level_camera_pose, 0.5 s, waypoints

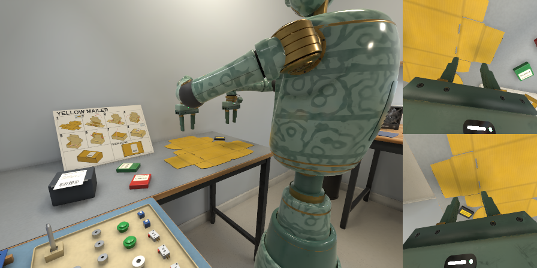R 177 212 1115, 1 100 0, -79 0 -62, 50. L -72 207 922, 0 100 0, -79 0 -61, 50. Base. Camera 374, 0 25 97, 100 1 0
R544553529501600500421500438050 L482552480500600500421500439050 B500500500

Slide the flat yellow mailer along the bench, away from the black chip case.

R545576530501600500421501439050 L482575482500600501420500440050
